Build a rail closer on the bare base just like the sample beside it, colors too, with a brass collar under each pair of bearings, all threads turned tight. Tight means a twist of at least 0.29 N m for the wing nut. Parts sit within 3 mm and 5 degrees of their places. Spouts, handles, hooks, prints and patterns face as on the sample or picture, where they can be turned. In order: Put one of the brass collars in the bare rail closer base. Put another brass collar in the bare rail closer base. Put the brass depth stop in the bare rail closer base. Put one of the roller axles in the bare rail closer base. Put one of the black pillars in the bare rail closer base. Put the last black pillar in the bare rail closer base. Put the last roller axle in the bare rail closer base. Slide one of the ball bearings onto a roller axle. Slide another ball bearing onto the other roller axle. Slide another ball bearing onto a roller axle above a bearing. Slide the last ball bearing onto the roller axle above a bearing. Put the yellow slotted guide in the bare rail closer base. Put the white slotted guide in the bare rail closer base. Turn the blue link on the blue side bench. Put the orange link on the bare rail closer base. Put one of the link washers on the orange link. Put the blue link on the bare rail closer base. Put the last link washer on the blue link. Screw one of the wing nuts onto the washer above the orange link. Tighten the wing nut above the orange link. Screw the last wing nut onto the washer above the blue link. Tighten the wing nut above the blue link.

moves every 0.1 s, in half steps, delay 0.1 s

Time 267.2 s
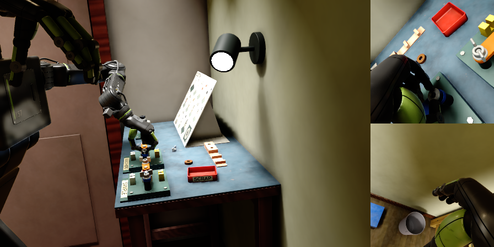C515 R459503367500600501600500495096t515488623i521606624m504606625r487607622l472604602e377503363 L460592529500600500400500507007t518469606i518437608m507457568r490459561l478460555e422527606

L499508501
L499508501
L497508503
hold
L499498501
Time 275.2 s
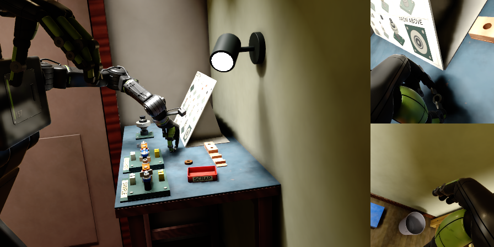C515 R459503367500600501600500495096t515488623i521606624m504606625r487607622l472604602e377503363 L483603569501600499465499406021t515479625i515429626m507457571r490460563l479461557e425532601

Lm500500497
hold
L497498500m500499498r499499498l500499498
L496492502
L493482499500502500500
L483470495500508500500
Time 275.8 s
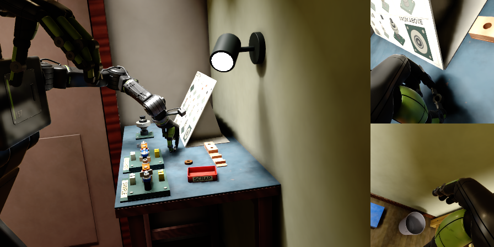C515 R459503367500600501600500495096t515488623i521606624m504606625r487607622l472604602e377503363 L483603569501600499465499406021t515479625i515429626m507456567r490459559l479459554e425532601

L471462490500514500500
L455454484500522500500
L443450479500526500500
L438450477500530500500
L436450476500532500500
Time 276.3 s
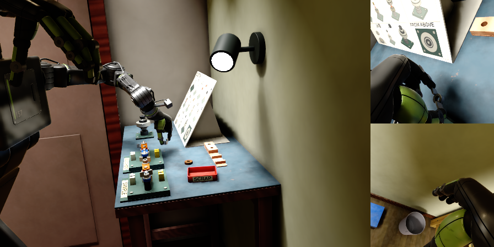C515 R459503367500600501600500495096t515488623i521606624m504606625r487607622l472604602e377503363 L474592565501600499451500413022t515479625i515429626m507456567r490459559l479459553e420528607

L436454473500532500500
L439462475500530500500e478478518
L451478480499524501500
L462494485499518501500
L477508493501512501500
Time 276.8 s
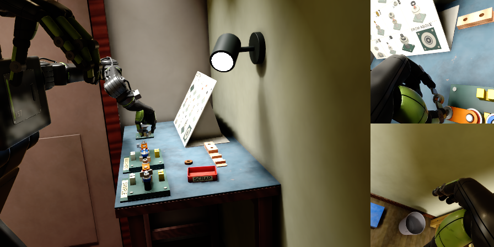C515 R459503367500600501600500495096t515488623i521606624m504606625r487607622l472604602e377503363 L458582558501600499429500430022t515479625i515429626m507456567r490459559l479459553e414523613

L489514498
L494510500499502501500
L497504500
hold
hold
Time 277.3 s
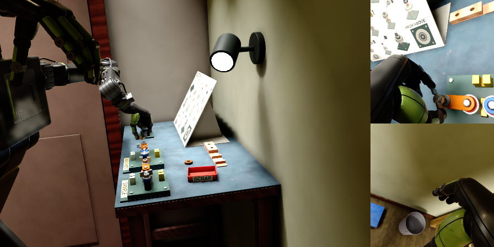C515 R459503367500600501600500495096t515488623i521606624m504606625r487607622l472604602e378503363 L455584557500600499425500434022t515479625i515429626m507456567r490459559l479459553e413524614

hold
L500500503
L501502501
L501504501
L499506501
L497506500
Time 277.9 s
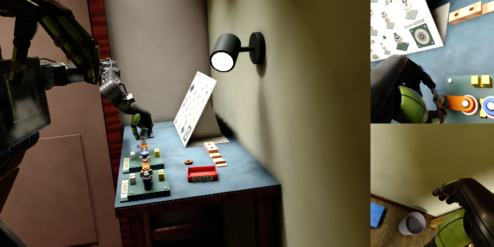C515 R459503367500600501600500495096t515488623i521606624m504606625r487607622l472604602e377503363 L455585557500600499425500434022t515479625i515429626m507456567r490459559l479459553e413525613

L497506500
L499506501
L499506501
L499498501
hold
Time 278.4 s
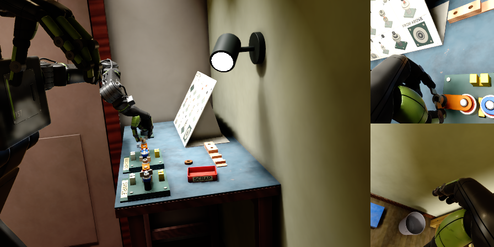C515 R459503367500600501600500495096t515488623i521606624m504606625r487607622l472604602e377503363 L455587557500600499425500434021t514479625i515429626m507456567r490459559l479459553e413525613

Lt502493499r500499500
hold
hold
hold
L499500501500546500500
L499500501500590500500
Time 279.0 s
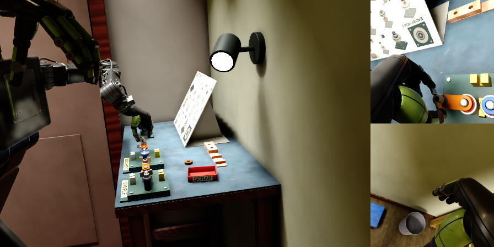C515 R459503367500600501600500495096t515488623i521606624m504606625r487607622l472604602e378503363 L455586557500600499422499438021t515479625i515429626m507456567r490459559l479459553e413525613

L497498503500606497500
L498500506500600497500
L499498507500566497500t497497499i500498500m500501501r500500501l501501501
Lt498505500i499492500m500502504r500502503l500500502
Lt499510501i499489501m500500503r500503504l501502504
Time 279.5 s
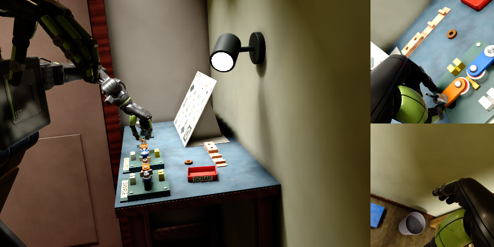C515 R459502368500600501600500495096t515488623i521606624m504606625r487607622l472604602e378503363 L455586557501600500400501510013t516473624i516434625m507456567r490459560l479460554e391522624

Lt499509501i499490501m499500506r500502504l500501505
Lt500506500r500500502
Li500498500r500499501l500500502
Lr500499501
L499500501500496500500
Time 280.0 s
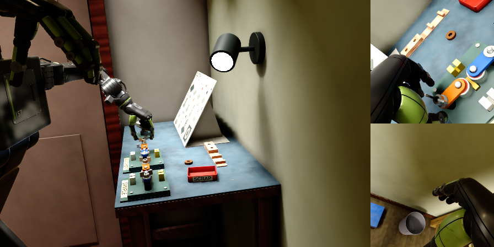C515 R459503367500600501600500495096t515488623i521606624m504606625r487607622l472604602e378503363 L455586557501600499401501510029t515483624i515423626m506457574r490461564l479461559e390522625

L499500501499460501500r500499502
L496498502499424501500t500499500i500501500e571502474
L486498506500438500500t500495500i500505500m500500499r500499500
L477496511t500497500i500503500m500500501r500500501
L482498503501506499500t500496500i500504500m501500500r500500499
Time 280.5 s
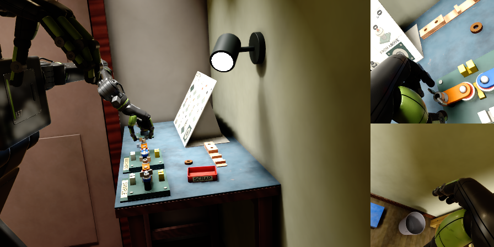C515 R459503367500600501600500495096t515488623i521606624m504606625r487607622l472604602e378503363 L454587558500600499404500471025t515481624i515425626m506457573r490459566l479461559e399523621

L496500489500522500500t500501500i500502499m500500501r500501500
L497500479500530500500t500501500i500505499
L491498476500532500500t500501500r500500501
L482498481500530500500i500501500
L474498487500530500500i500499500
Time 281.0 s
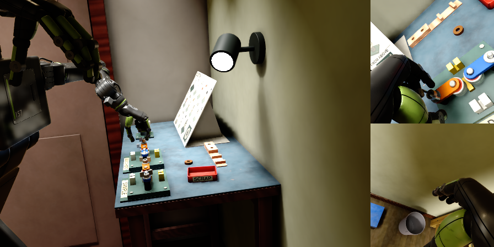C515 R459503367500600501600500495096t515488623i521606624m504606625r487607622l472604602e377503363 L452587554501600499400500493024t515481624i515426625m506457574r490460566l479461559e397523622

L469500502500530500500
L467500513500530500500
L472500526500530500500
L478500534499530501500i500502500
L491500540499530501500
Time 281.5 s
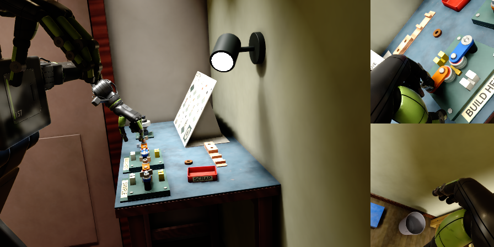C515 R459503367500600501600500495096t515488623i521606624m504606625r487607622l472604602e377503363 L444587556500600500402501522026t515481624i515422625m506457574r490460566l479461559e383522626

L503500542500530500500i500505500
L517500541500528500500i499506500
L528500535500528500500
L535500523500528500500i498502500
L539500510500528500500
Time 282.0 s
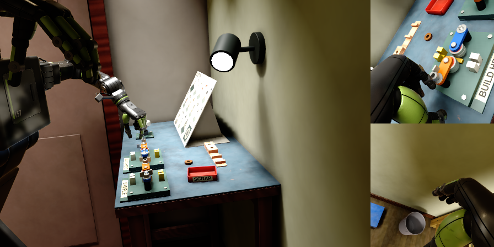C515 R459503367500600501600500495096t515488623i521606624m504606625r487607622l472604602e378503363 L447587565500600499413501549022t515481624i516430625m506457574r490460566l479461559e372520628

L538500496500528500500i498497500
L530500484500530500500i499494500
L518500476500530500500i499493500
L507500471500530500500i499492500
L491500474500530500500i499492501
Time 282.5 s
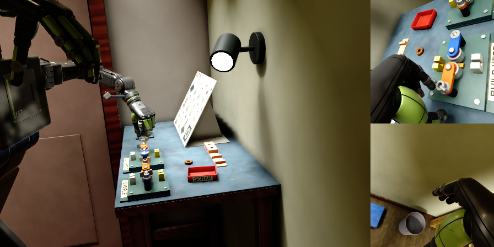C515 R459503368500600501600500495096t515488623i521606624m504606625r487607622l472604602e378503363 L455587562501600499429501570022t515481624i515430625m506457574r490460566l479461559e380521627

L482498478500530500500
L475498489500530500500i500494501
L470498498499532501500
L471500512500532503500i501497500
L477500523500532503500i502500500
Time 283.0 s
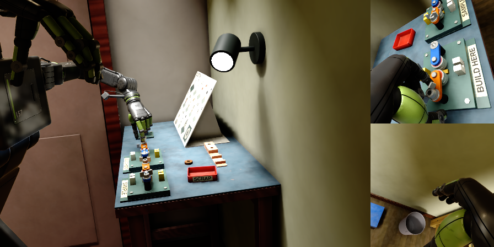C515 R459503368500600501600500495096t515488623i521606624m504606625r487607622l472604602e378503363 L450587560501600499451501587027t515481624i513421626m506457574r490460566l479461559e382521627

L489500530500532503500i502503500
L501500535501530501500i502506500
L513500533500530500500i502509499
L526500528500532500500i501511499
L537500519501530501500i500511499e555500490
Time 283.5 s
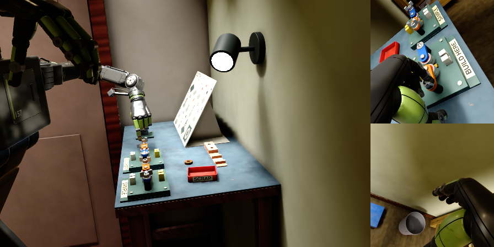C515 R459503367500600501600500495096t515488623i521606624m504606625r487607622l472604602e377503363 L450587567501600499478501598028t515481624i517419626m506457574r490460566l479461559e383521626

L545500510501528501500i500510499e563496483
L542498495500530500500i499508499
L536498481500530500500i499503500
L522498472500530500500i498499500
L511500467501530501500i498496501
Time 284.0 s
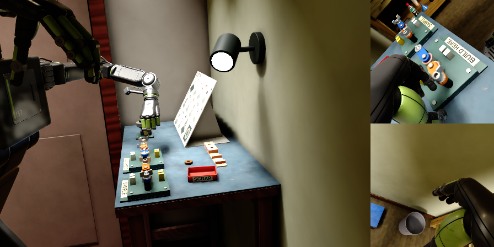C515 R459503368500600500600500495096t515488623i521606624m504606625r487607622l472604602e378503363 L460587566501600499506501600021t515481624i517433624m506457574r490460566l479461559e398521622

L498500466503530500500i497494501
L487500470501530499500i498492501
L476500479500530500500i498491501
L470500489501530501500i499491501
L470498503501530501500i499491501
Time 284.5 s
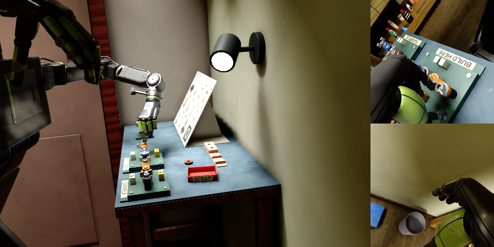C515 R459503367500600501600500495096t515488623i521606624m504606625r487607622l472604602e377503363 L458587560502600499534500594022t515481624i514430625m506457574r490460566l479461559e406522618

L474498514501532501500i500493500
L484498524500532503500
L496500529500532503500i501497500
L507500528501532501500i501500500
L518500524501532501500i502503500e536494478
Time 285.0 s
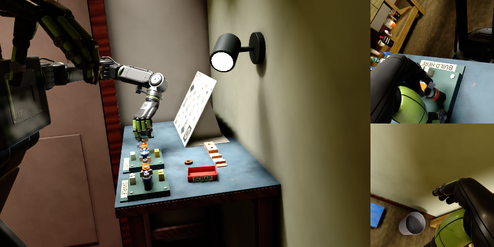C515 R459503367500600501600500495096t515488623i521606624m504606625r487607622l472604602e377503363 L456587564501600499559500581028t515481624i513419625m506457574r490460566l479461559e408523617

L528500514501530501500i502506500
L534498506501530501500i503509500
L535498494503530500500i502511500
L534498480501530499500i500512500
L526498467501530499500i500511500
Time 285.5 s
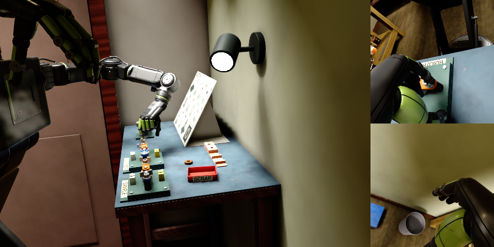C515 R459502368500600501600500496096t515488623i521606624m504606625r487607622l472604602e378503363 L463587565500600500579500561027t515481624i517421626m506457574r490460566l479461559e419523609

L515498459501530499500i499509499
L499498459501530499500
L485498463500530500500i498500499
L474498472500530500500i498497500
L469500483500530500500i498494501
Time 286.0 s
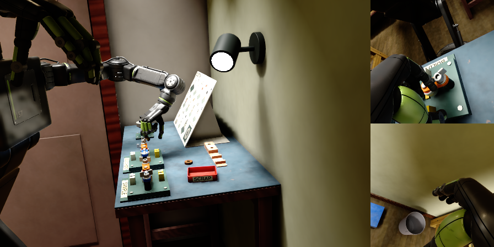C515 R459503367500600501600500495096t515488623i521606624m504606625r487607622l472604602e378503363 L464587556501600500593499536020t515481624i517435624m506457574r490460566l479461559e427523601

L469500496501530501500i498492501e504494496
L469500508501530501500i498490501e499490501
L476500518501530499500i498489501
L483500525503530500500i499489501
L490500520501520501500i499491501
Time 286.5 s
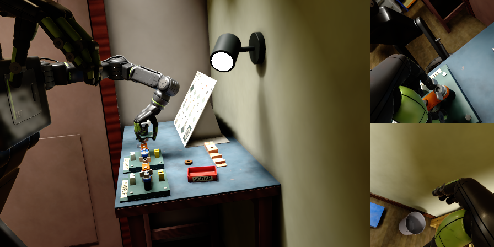C515 R459503367500600501600500495096t515488623i521606624m504606625r487607622l472604602e377503363 L458587556502600499600498509023t515481624i514428625m506457574r490460566l479461559e427522601

L495500512i500493501
hold
Li501498500
hold
L498498506i501501500
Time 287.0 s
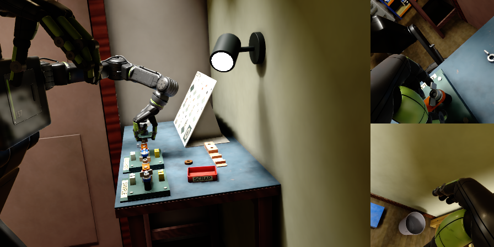C515 R459503367500600501600500495096t515488623i521606624m504606625r487607622l472604602e377503363 L458588558501600499600499503027t515481624i514422626m506457574r490460566l479461559e427522601

L501498514i501501500
L506496524i501502500
L516496525
L522498520i502503500
L527498508i502504500
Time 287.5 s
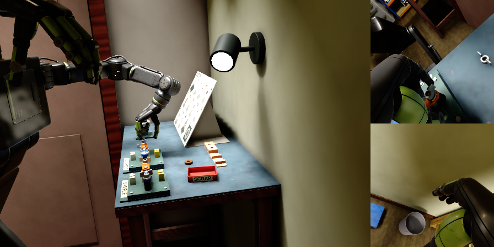C515 R459503367500600501600500495096t515488623i521606624m504606625r487607622l472604602e377503363 L460587561501600499600499503027t515481624i514422626m506457574r490460566l479461559e427522601

L530498500i502505500
L526498489i501506499
L520498480i501507499
L510498474i500508499
L501498469i500509499
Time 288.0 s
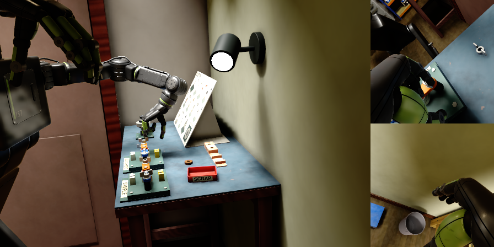C515 R459503367500600501600500495096t515488623i521606624m504606625r487607622l472604602e378503363 L466588559500600500600500502026t515481624i516422626m506457574r490460566l479461559e431523596

L490498469
L479498473e501496499
L472498483i498500500e498492506
L467498495i498496501
L465500506i498494501
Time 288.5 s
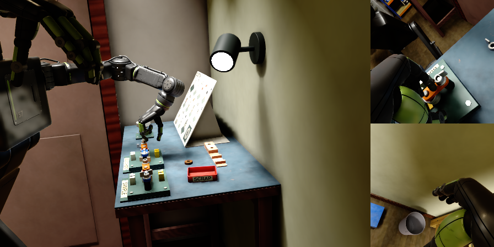C515 R459503367500600501600500495096t515488623i521606624m504606625r487607622l472604602e378503363 L463588553501600500600499502020t515481624i517435624m506457574r490460566l479461559e432522595

L470498516i498491501
L479500527i498489501
L485500532i498489501
L483500522i499489501
L479500506
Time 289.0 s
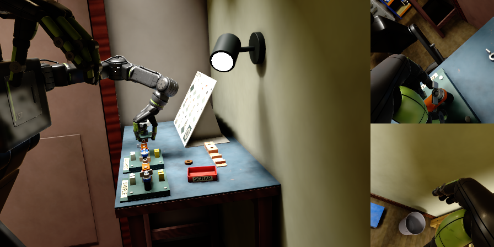C515 R459503367500600501600500495096t515488623i521606624m504606625r487607622l472604602e378504363 L457588558501600499600499503024t515481624i514426625m506457574r490460566l479461559e427522601

hold
L494498498i501503500
Li501504500
Lt500493500i501511500
Lt500490500i500512500
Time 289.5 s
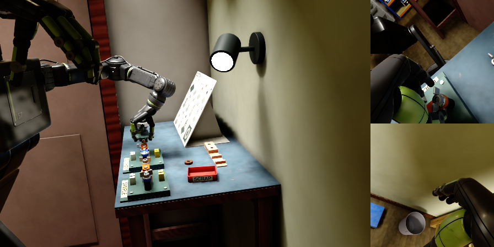C515 R459503367500600501600500495096t515488623i521606624m504606625r487607622l472604602e378504363 L455588557501600500600499503025t515481624i515424625m506457574r490460566l479461559e426522602

Lt500498500i500502500r500500499
Lt500494499i500505499m500500498r500500497l500500498
Lt500494499i501506499m500500497
Lm500500497r500500497l501500497
Lt500497499i500504499m500500497r500500497
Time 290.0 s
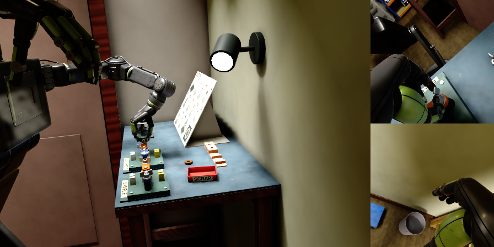C515 R459503367500600501600500495096t515488623i521606624m504606625r487607622l472604602e378504363 L455588557501600500600499503011t515471624i515434625m506457572r490460564l479461557e426522602

Lm500500497l500499498
Lt500498500r500499498
Lm500499498
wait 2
L500498503500542500500
L500498503500586500500t500497499e527488470
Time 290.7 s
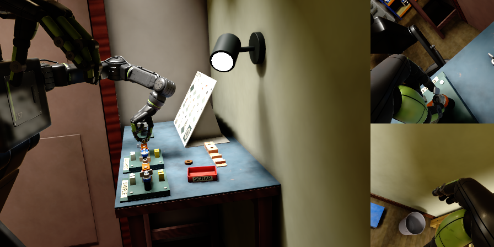C515 R459503367500600501600500495096t515488623i521606624m504606625r487607622l472604602e378504363 L455588557501600500600499503010t516470624i515434625m506456568r490459561l478460555e426522602

R497498503 L500498500500600500500e528466466
L500498500501594499500e524454467
L499498501500560500500
hold
L497498503500502500500
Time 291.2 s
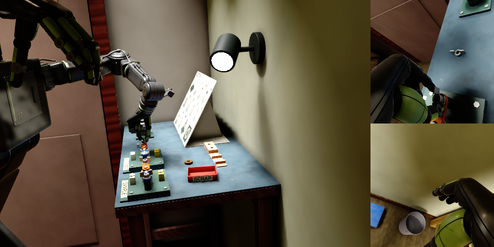C515 R459503367500600501600500495096t515488623i521606624m504606625r487607622l472604602e378504363 L455588557501600500574499433009t516468623i515434625m506456568r490459561l478460555e431515595

Li501504500
L499498501500494500500t499499500
L497498500500470500500t499500500i500502500m500500502r500500501l501500501e500498500
L499496501500450500500t499502501i500501500m500501504r500500502l501501502
L499482501500462500500t499504501i500498500m500500505r499500504l501502503
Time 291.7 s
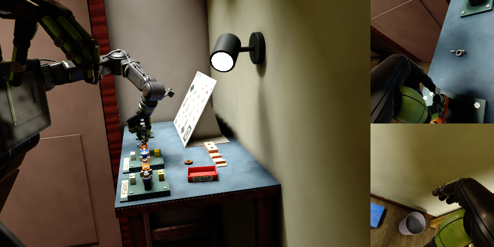C515 R459503367500600501600500495096t515488623i521606624m504606625r487607622l472604602e378504363 L455588557501600500580499440008t516469624i515435625m506456568r490459561l479460555e431515595

L497468503m500500505l500501503
L497472500m500500502r500500502
Lt500499500m500500502r500500502l500500502
L497504500t500494499i500504499m500500499r500501500l500499500
L499514501t500498500i500503500m500500501r500500501l500500501
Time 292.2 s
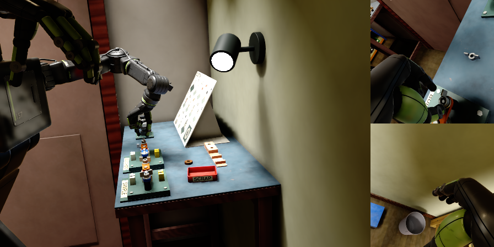C515 R459503367500600501600500495096t515488623i521606624m504606625r487607622l472604602e378504363 L455583557501600500589499454012t515472625i516433625m506457574r490459565l479461559e430514597

L499522501t500496499i500503499m500500499r500500499l500500499
L499522501t500501500i499500500m500500501r500500501l500500501
L497514503
L497504503
hold
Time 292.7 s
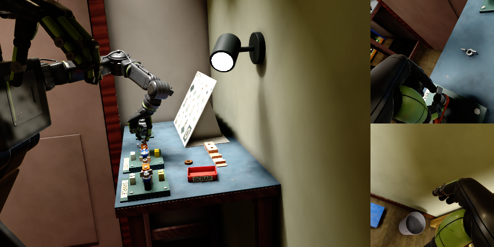C515 R459503367500600501600500495096t515488623i521606624m504606625r487607622l472604602e378504363 L455588557501600500589500454008t515469624i515436625m506457574r490460566l478461560e431516596

Ll501500500
L499498501500506500500
L499498501500542500500e508490488
L499498501500574500500
L499498501500554500500
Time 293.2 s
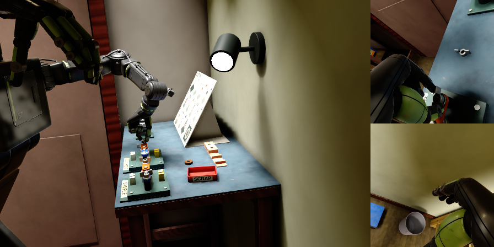C515 R459503368500600501600500495096t515488623i521606624m504606625r487607622l472604602e378504363 L455588557501600500577500436009t515470624i515436625m506457574r490460566l479461560e432516595

L499498501500520500500t499497500i500502500r500500499l500500499
Lt499495499i501505499m500500497r500500497l500500497
Lt499495499
L497498503500494500500i501505499
L497498503500470500500t499498499i500503499
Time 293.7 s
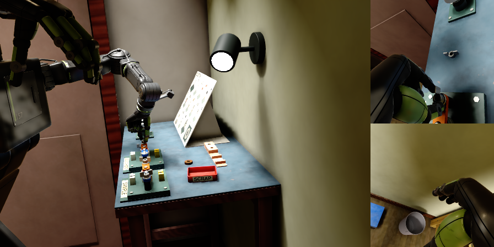C515 R459503368500600501600500495096t515488623i521606624m504606625r487607622l472604602e378504363 L455588557501600500565500424007t516468624i515436625m506457572r490460564l479461557e432515594

L499496501499450499500t500502500i500499500m500500502r500500502l500500501
L499482501499462499500t500505500i500496500l500500502
L497468503m500500502r500500502e496484504
L497474503m500500501e500480497
Lt500499501i500502501e501490496
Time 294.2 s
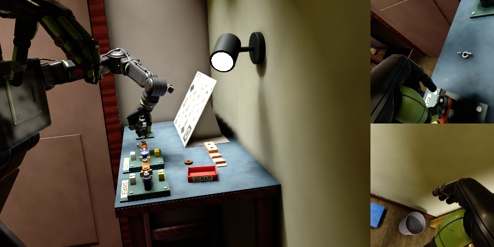C515 R459502368500600501600500495096t515488623i521606624m504606625r487607622l472604602e378503363 L455583557501600500583499444012t515472624i516434625m506457574r490460565l478461559e431514596

L496504502t500495500i500502500
L499510501500500500500t500498500
L500520503
L499524501i499500500
L497514503
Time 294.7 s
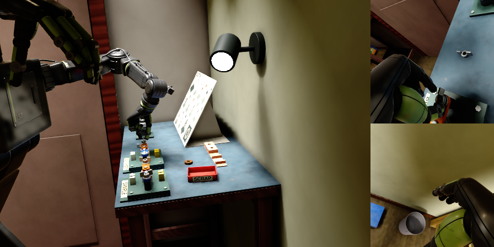C515 R459503367500600501600500495096t515488623i521606624m504606625r487607622l472604602e378504363 L455586557501600500583500444009t515470624i516436625m507457574r490460566l478461559e431514595

L497504503
hold
hold
L499498501500542500500
L499498501500578500500
L497498500500558500500
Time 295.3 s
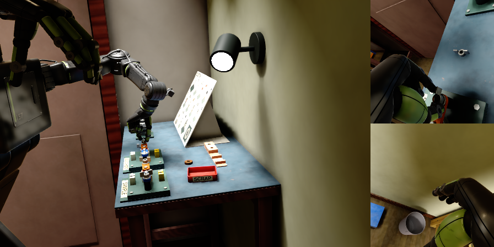C515 R459503368500600501600500495096t515488623i521606624m504606625r487607622l472604602e378504363 L455588557501600500575499434009t515470624i515436625m507457574r490460566l478461559e432515595

L499498501501522499500
Lt499497499i500503499
Lt499495499i501504499m500500498r500499498l501500498
L499498501500494500500t499496499r500500498
L499498501500470500500t499498500i500502500e501498499
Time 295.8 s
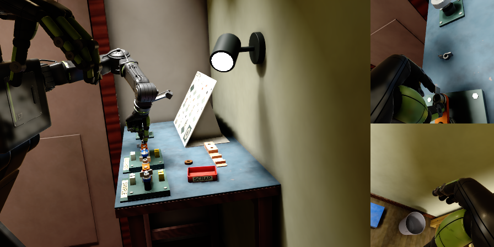C515 R459503367500600501600500495096t515488623i521606624m504606625r487607622l472604602e378504363 L455588557501600500555500416008t516470624i515436625m507457573r490460565l479461559e432515594

L497496503500450500500t500502500i500499500m500500501r500500501l500500501
L497480503500462500500t500504500i500497500m500500502r500500502l500500502
L497468503
L499474501
L499488499499492499500
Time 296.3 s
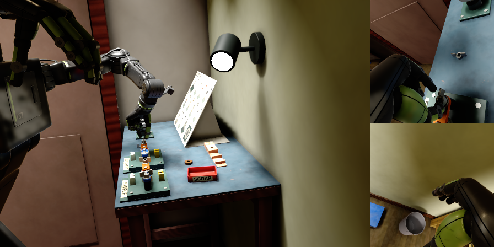C515 R459503368500600501600500495096t515488623i521606624m504606625r487607622l472604602e378504363 L455584557501600501575500434011t515472624i516434625m507457574r490460566l479461559e431514595

L499496499499456499500
L499500501500418500500e491508513
L499500504500400500500
L497500503499396499500e472508534
L497500503499396499500
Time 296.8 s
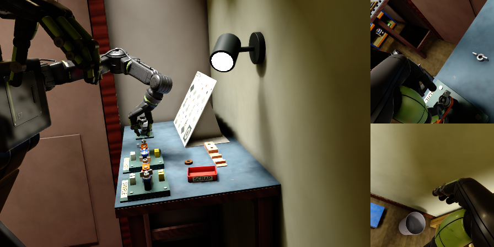C515 R459503367500600501600500495096t515488623i521606624m504606625r487607622l472604602e378504363 L455583557501600501598499480012t515472624i516434625m507457574r490460566l479461559e429515598

L497498503499398499500
L496498502499398499500e446508551
L497498500499396499500
R499498501 L497498500499396499500e425500554
L496500502499396499500
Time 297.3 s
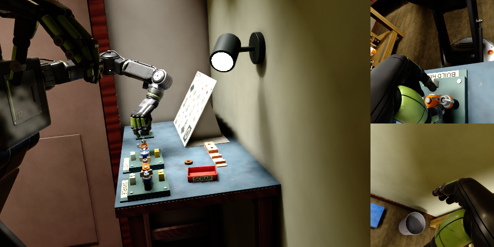C515 R459502368500600501600500496096t515488623i521606624m504606625r487607622l472604602e378503363 L455583557501600501571499570012t515472624i516434625m507457574r490460566l479461559e416517612

L496498502499396499500
L497498500499398499500
L499500501500404500500e425502530
L500498500500410500500
L499498499501418499500
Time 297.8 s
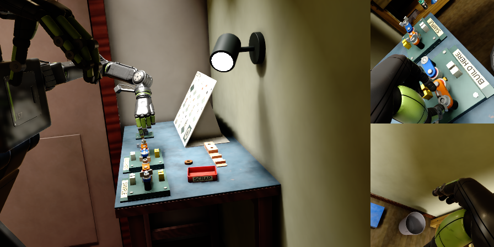C515 R459502368500600501600500495096t515488623i521606624m504606625r487607622l472604602e378504363 L455583558501600501483499599012t515472624i516434625m507457574r490460566l479461559e394518623

L497500500501424499500
L497498500499428499500
L499502501499448499500t500499500i500501500
L500506503497476500500t500495499i500504499m500500498r500500498l500500498
L499514504499494501500t500499500i499500500m499500500r500500501l500500501
